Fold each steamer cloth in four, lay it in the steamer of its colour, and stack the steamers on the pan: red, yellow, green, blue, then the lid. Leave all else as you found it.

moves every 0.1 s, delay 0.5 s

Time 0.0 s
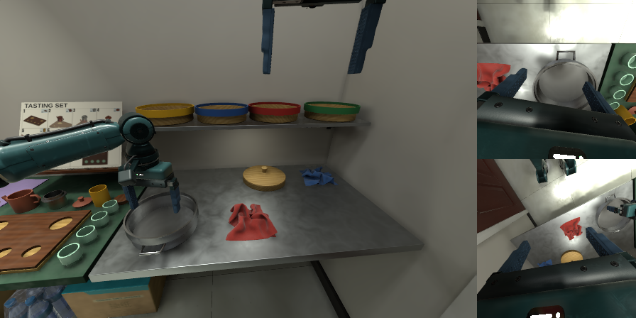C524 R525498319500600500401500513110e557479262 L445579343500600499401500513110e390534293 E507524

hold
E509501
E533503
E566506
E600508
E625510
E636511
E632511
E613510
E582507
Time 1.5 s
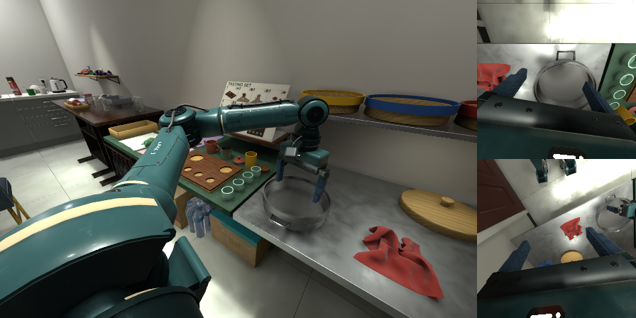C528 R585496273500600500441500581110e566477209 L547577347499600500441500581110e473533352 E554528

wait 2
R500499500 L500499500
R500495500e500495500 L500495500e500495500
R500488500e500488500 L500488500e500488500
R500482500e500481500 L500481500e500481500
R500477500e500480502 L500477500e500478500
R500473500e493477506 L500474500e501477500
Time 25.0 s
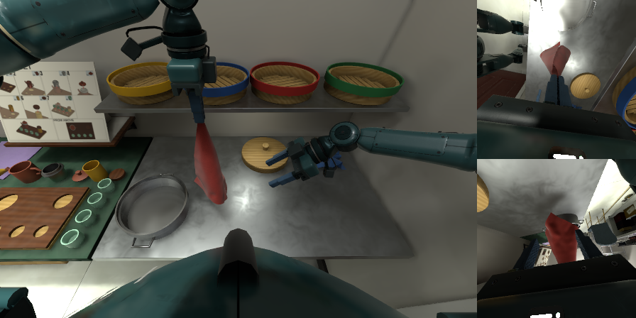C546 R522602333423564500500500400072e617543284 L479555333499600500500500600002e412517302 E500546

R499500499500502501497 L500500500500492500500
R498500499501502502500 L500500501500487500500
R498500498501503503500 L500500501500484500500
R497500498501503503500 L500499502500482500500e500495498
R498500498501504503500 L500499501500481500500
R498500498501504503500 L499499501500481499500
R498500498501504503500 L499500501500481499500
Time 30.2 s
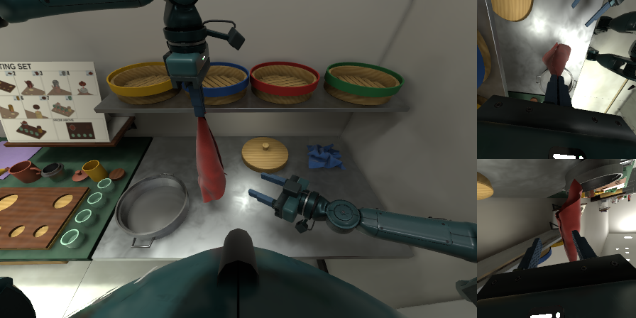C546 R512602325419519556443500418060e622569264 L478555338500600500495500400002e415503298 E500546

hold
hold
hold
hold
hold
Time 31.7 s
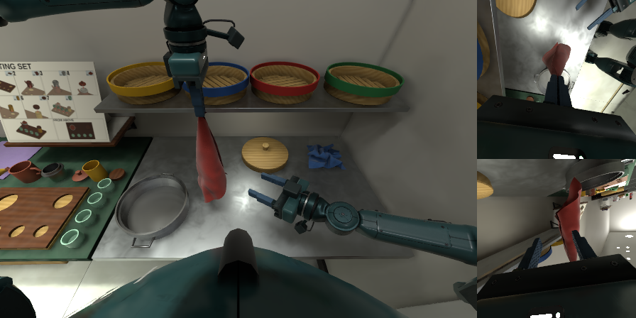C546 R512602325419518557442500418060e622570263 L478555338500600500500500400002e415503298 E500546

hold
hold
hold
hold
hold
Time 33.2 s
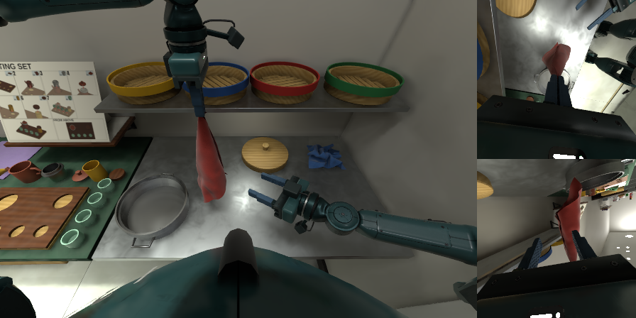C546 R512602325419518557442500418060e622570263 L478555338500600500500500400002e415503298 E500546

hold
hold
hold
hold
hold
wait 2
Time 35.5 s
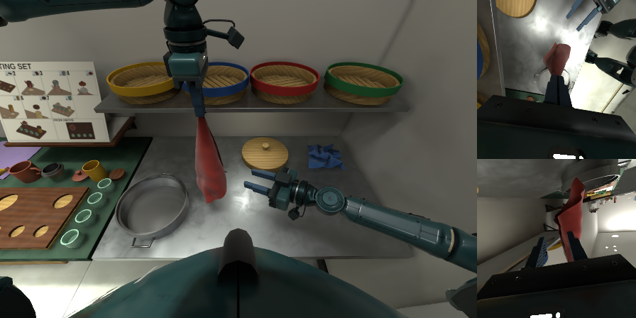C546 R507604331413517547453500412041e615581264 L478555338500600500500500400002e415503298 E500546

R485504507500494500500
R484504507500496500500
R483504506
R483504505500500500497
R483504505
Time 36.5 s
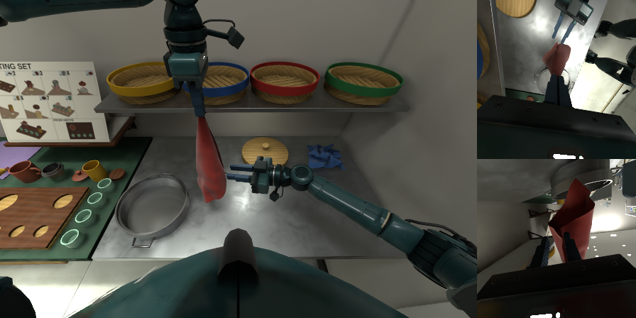C546 R491608341405517525474500403027e597592274 L478555338500600500500500400002e415503298 E500546

hold
hold
hold
R500500500
hold
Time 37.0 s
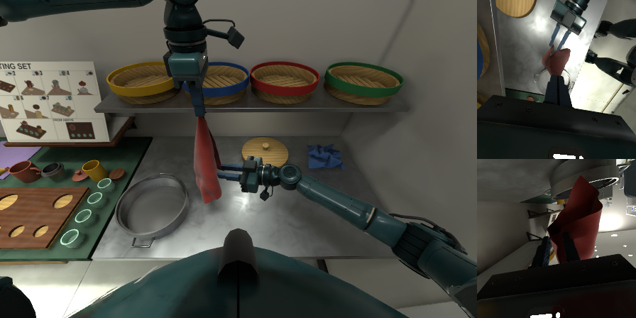C546 R484609342405517526474500403026e592593277 L478555338500600500500500400002e415503298 E500546

hold
R500500500500500500490
R500500500500500500490
R500500500500500500490
R500500500500500500485
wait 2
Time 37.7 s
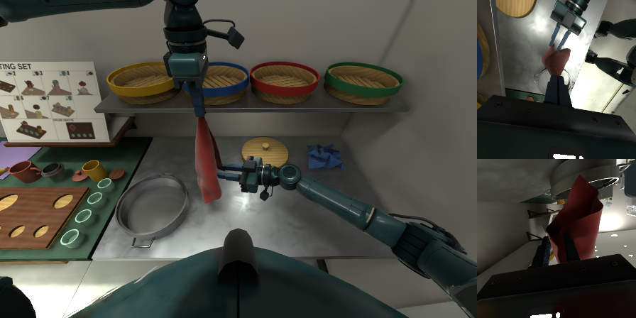C546 R484609342405517526474500403026e592593277 L478555338500600500500500400002e415503298 E500546

hold
hold
hold
hold
hold
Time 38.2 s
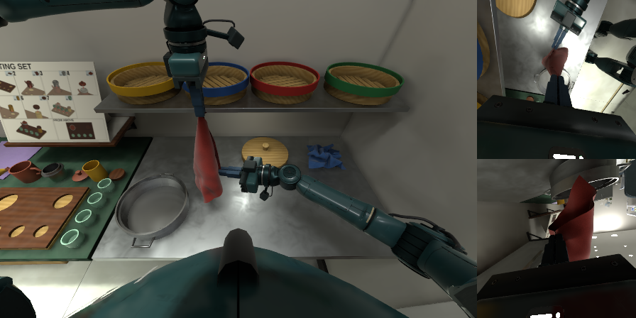C546 R484609342405517526474500403002e592593277 L478555338500600500500500400002e415503298 E500546

R503499499500499498500 L499501499500503500500
R507497498499499496500 L499502498500507500500
R511495496499499493500 L498504496500512500500
R513494495499498492500 L498506495500516500500
R515493494498497491500 L497507494499517500500
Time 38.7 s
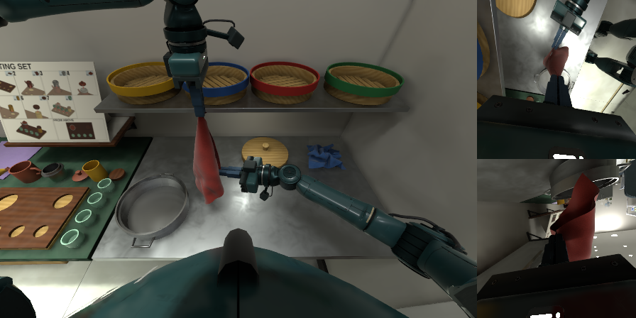C546 R484609342405517526474500403002e592593277 L478555338500600500500500400002e415503298 E500546

R515493494498497491500 L498506494499517500500
R514493494498498490500 L498506494500517500500e495502498
R513494494498498491500 L498507494500517500500
R514494494498497491500 L497507494500517500500
R514494493498497491500 L498507495500517500500
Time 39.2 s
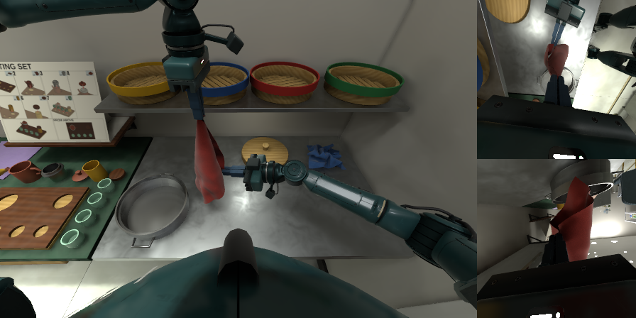C546 R488607341406525524476501403002e598586280 L477556337500600500484500401002e413505298 E500546

R513494493499497490500 L498507494500517500500
R513494493499497490500 L498507493500518500500
R512494493498498491500 L498507494500517500500
R512494493498498491500 L498508494500517500500
R512495492498497491500e506481503 L499508494500517500500
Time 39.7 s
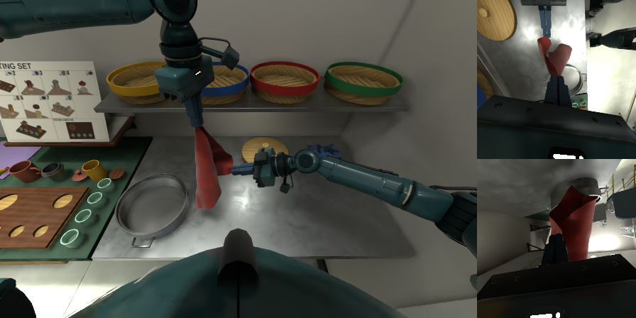C546 R495604338410540519479501402002e606573284 L476559334500600499458499409002e411507298 E500546

R512494493498497491500e505482503 L499507493500517500500
R511494492498497491500 L499508493500517500500
R511495492498498491500 L498508493500517500500
R511495492499498491500 L498508494500517500500e496503499
R510495492499497491500 L499508494500517500500
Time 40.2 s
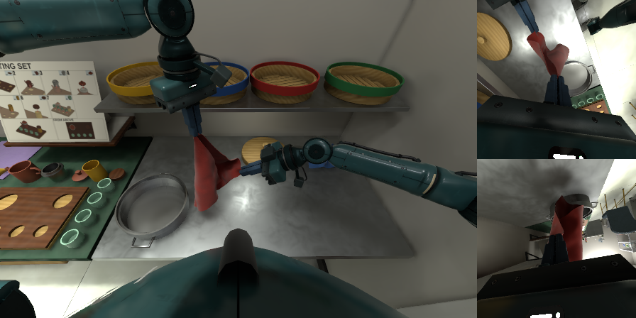C546 R502601334419556514484502401002e610564285 L475564331500600500430500429002e408510298 E500546

R509495492498497491500 L500508493500517500500
R509495492498498491500 L500509493500518500500
R509495492499498491500 L499508493500517500500
R510495492500498490500 L499508493500517500500
R509495492500499491500 L499509493500517500500
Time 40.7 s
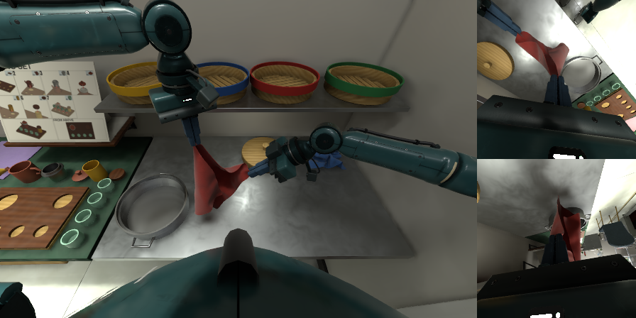C546 R508598330428569509489501401002e612557286 L474568327500600500412500453002e406513297 E500546

R509495492499499491500 L499510492500517500500
R509496492499499491500 L499509492500517500500
R508495491500498491500 L500509493500517500500
R508495491500498491500 L500509493500517500500e499503500
R508495491499498491500 L500510492500517500500e498502499
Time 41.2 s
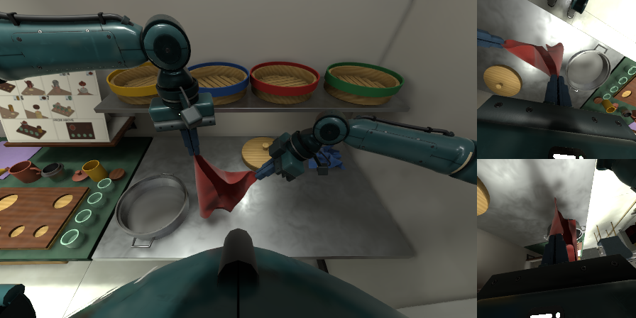C546 R513596326441580505493501400002e613551287 L474572324500600500402500483002e404516298 E500546

R508495491499499491500 L499510492500517500500
R508495490499499491500 L499510492500517500500
R508495490500498491500 L499509492500517500500
R507496490499498491500 L500510491500517500500
R507496490499499491500 L500510492500517500500
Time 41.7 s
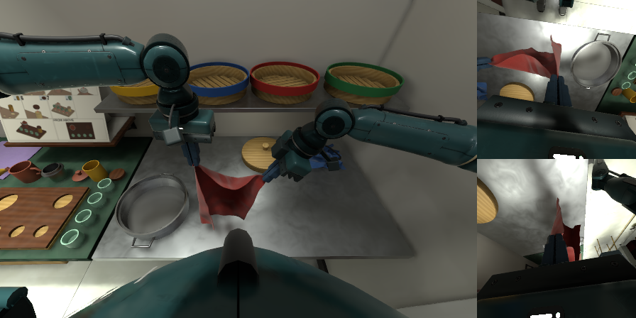C546 R518594322453588504495501400002e612546289 L474577320500600500401500511002e402519298 E500546

R507496490499499491500 L500511492500517500500
R507496490500498491500 L500511492500517500500
R506496491500498491500e494489506 L500510492500517500500
R504496492500499493500e494490505 L500508493500514500500
R503497494499500495500e497492503 L500506495500510500500
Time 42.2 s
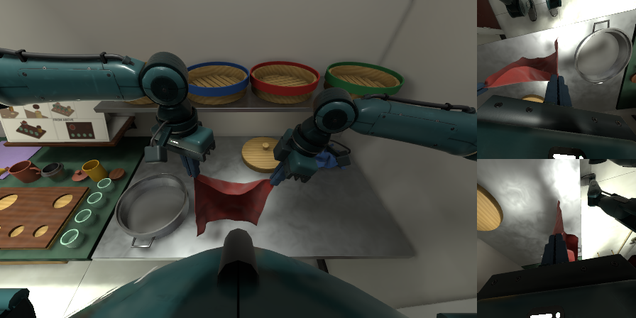C546 R522591317469595501498501400002e611542291 L474582315500600500410500543002e401521297 E500546

Re497498502 L500504497
hold
R500500500500499500500
hold
hold
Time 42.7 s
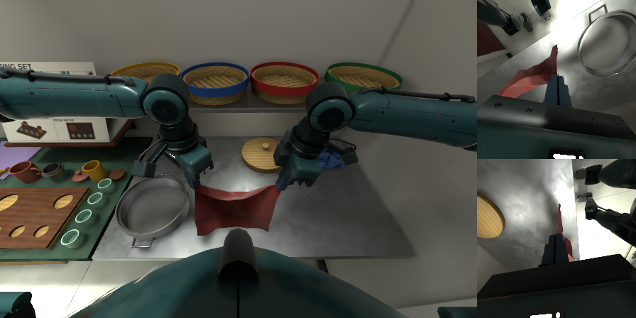C546 R525589312484599501500501400002e608538294 L474588311500600500426500567002e400525298 E500546

hold
hold
hold
hold
hold
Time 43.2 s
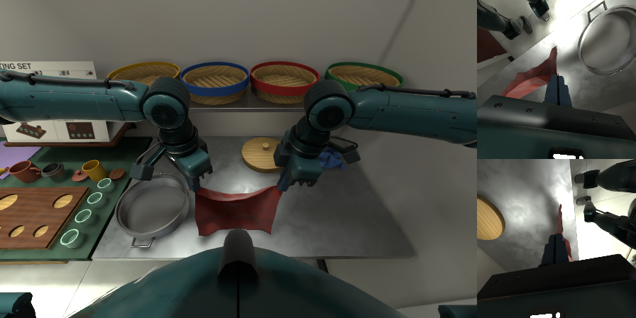C546 R526588311486599500500500400002e607537294 L474588311500600500429500571002e400525298 E500546

hold
hold
hold
R502505501 L499505501
R503511502 L499511502500501500500
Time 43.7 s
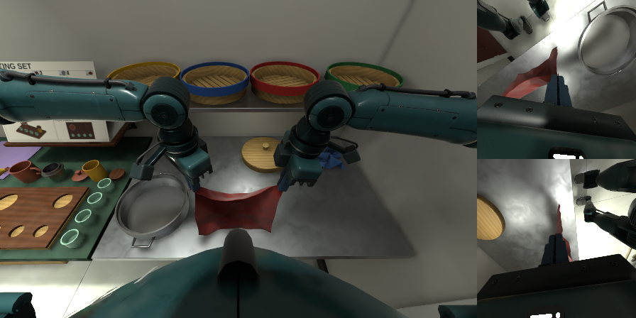C546 R526588311486599500500500400002e607537294 L474588311500600500429500570002e400525298 E500546

R505517504 L499517505
R505521506 L499521507
R504521509 L499522509
R503520510 L500520511e503506503
R501519513 L500519514
R501517516 L500517516
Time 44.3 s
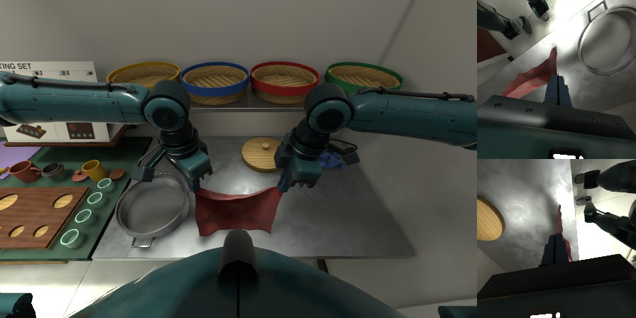C546 R526590311486599500500500400002e608538294 L473589311500600500429500570002e400526298 E500546

R501516519 L500516518
R500516520 L500515520
R500516520 L500516520
R501515520e493503505 L500516520
R501516519 L500516519
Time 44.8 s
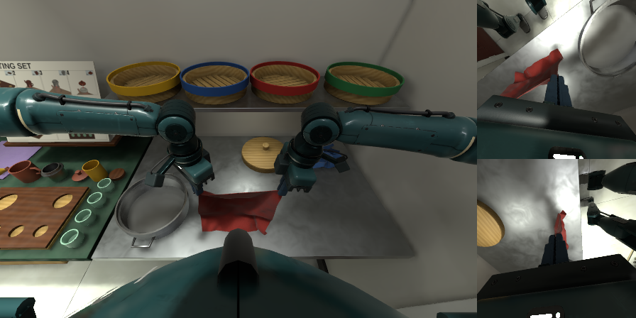C546 R528601316486599500500500400002e608543293 L473600316500600499429500571002e401531300 E500546

R500515519 L500515519
R500517518 L500516518
R500516518 L500516518
R501516518 L500516518
R500516519 L500516519
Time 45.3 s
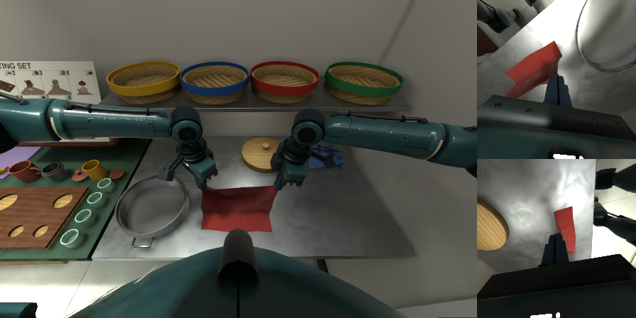C546 R529609326486599500500500400002e605546295 L473609326500600499430500571002e405536302 E500546

R500516518 L500516519
R500516518 L500516518
R501516518 L500516518
R501516518 L500516518e512507504
R501516518 L500516519
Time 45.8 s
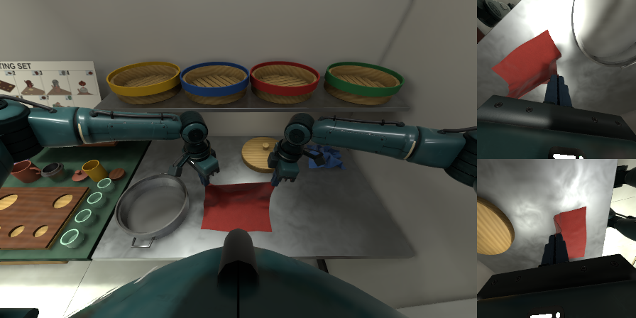C546 R529617336486599500500500400002e600550298 L473617336500600499430500571002e409541304 E500546

R500516519 L500516518
R500516518 L500516518
R500515518 L500516518
R500512514 L500513515
R500510510 L500509510
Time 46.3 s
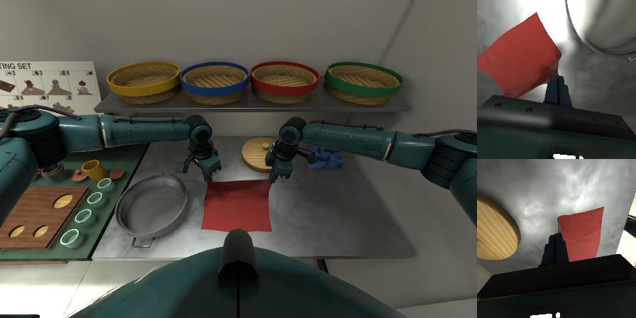C546 R529626345486599500500500400002e595555300 L473626345500600499430501571002e414546306 E500546

R500504506 L501504505
L500501502
R500500500
hold
hold
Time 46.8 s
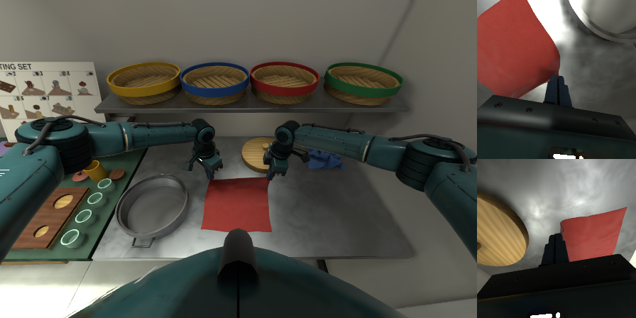C546 R529634354486599500500500400002e587559303 L473634354500600499430501571002e421552308 E500546

R500498498501500499500 L500498497
R500495494502501499500 L500495494
R499491489504501500500 L499491489
R498488484505501500500 L499489484501500500500
R498489481506500500500e518491494 L499489481
R498491480506500500500e517491494 L498491481e486490496
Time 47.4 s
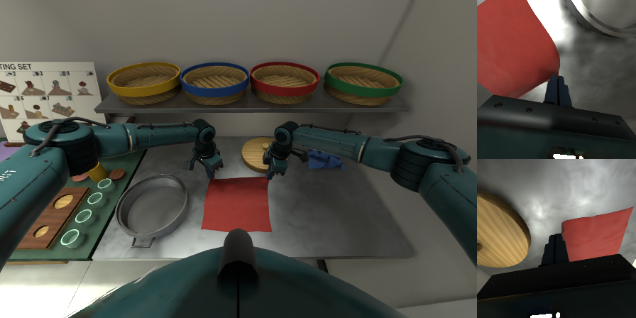C546 R529636356486599500500500400002e586560303 L473636356500600499430500571002e423553308 E500546

R498495480506501500500 L498494481e487491496
R498497480506501500500 L499497480e490493497
R498501479506501500500 L499501479
R498502479507500500500 L499503479
R499505479507500500500 L499505478
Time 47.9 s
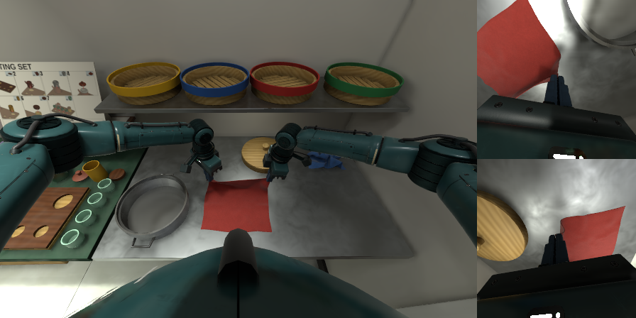C546 R528632351487599507498507400002e593557301 L473632350500600501430500571002e417550307 E500546

R500507479507501500500 L499507478
R499508479507501500500 L499508479
R499508480506501500500 L499509480
R499509481506501499500 L498510480
R499511482507501499500 L498511481
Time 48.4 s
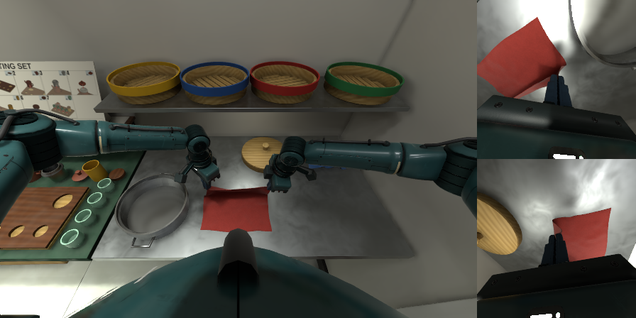C546 R527630339487597519497519402002e600555297 L472630339500600501429500571002e411547305 E500546

R499513483508501499500 L499513483
R499514484508501498500 L499515484
R499516485507501498500e496513497 L499517484
R499516486507500498500 L499517485500499500500
R499517487507500498500 L499518487
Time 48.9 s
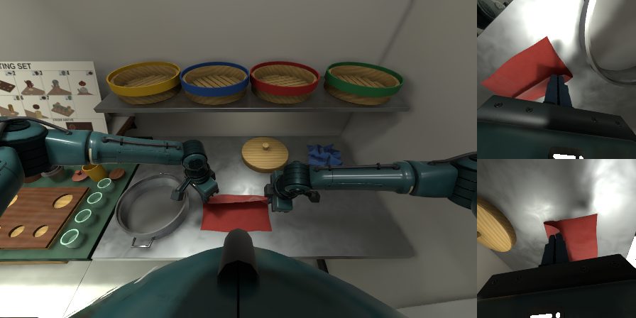C546 R527634328488594531495531405002e603560293 L471634328500600501429500571002e407549303 E500546

R499517487506500498500 L499520487e502509499
R499515490504501499500 L499517490
R499512493503501499500 L500513493
R500507495 L500509496
R501503498
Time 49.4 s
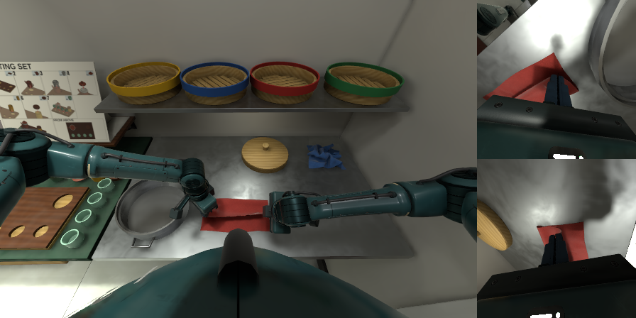C546 R526641320491590543495543410002e602567291 L471642320500600501429500571002e406553301 E500546

hold
hold
R500500500 L500500500
R500500500501499500500 L499500498500501500500
L498501495
